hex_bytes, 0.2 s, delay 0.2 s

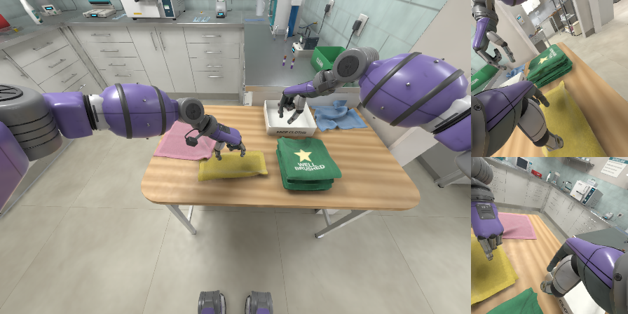R 173 339 442, -11 99 -8, -58 0 82, 12, tips 15 28 124, 15 65 125, 6 44 74, -10 40 66. L -16 445 357, 3 100 -1, -99 3 -16, 45, tips 15 -6 125, 15 -88 126, 6 -43 74, -10 -40 66. Base. Head 0 52. Camera 1308, 0 78 62, 100 0 0

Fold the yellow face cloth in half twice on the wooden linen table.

800800800800800800DF68008008008008008008008008008008008008018038AE7EA7F580883E800800800800800800800800800800800800800800800800800
